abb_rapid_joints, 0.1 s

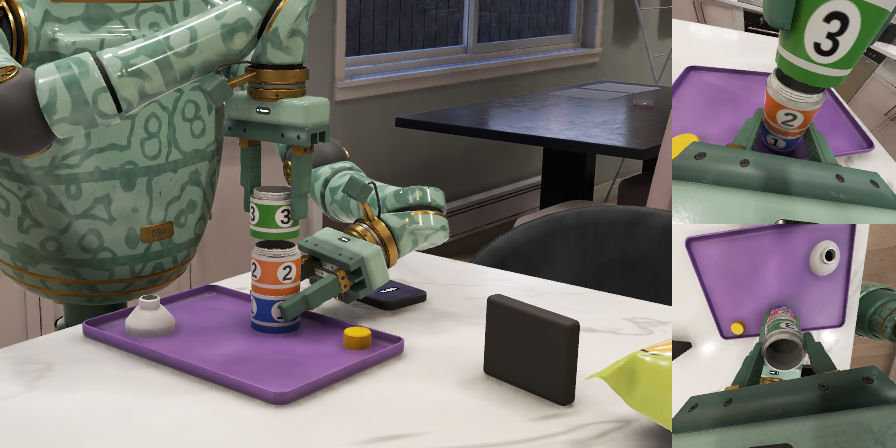R joints 84 25 -62 90 137 -148 -159, 514 -135 144, 0 -1 -100, -99 -14 0, 53. L joints 54 -11 -23 46 109 -98 126, 519 -138 34, -24 -91 -34, -97 25 -1, 53. Torso joints 338. Camera 1354 -1004 421, -63 73 -24, 75 66 2
T_ROB_R: MoveAbsJ [83.8,24.9,-61.8,89.7,136.7,-147.7,-158.7], vmax, fine, tool0;
T_ROB_R: g_MoveTo 53.0;
T_ROB_L: MoveAbsJ [54.0,-11.4,-23.5,46.1,108.8,-98.0,126.2], vmax, fine, tool0;
T_ROB_L: g_MoveTo 52.9;
Set_torso [338.4];

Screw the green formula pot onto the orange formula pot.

T_ROB_R: MoveAbsJ [83.8,24.8,-61.8,89.6,136.7,-147.8,-159.1], vmax, fine, tool0;
T_ROB_R: g_MoveTo 40.4;
T_ROB_L: MoveAbsJ [54.1,-11.5,-23.5,45.6,108.8,-98.2,125.8], vmax, fine, tool0;
T_ROB_L: g_MoveTo 40.0;
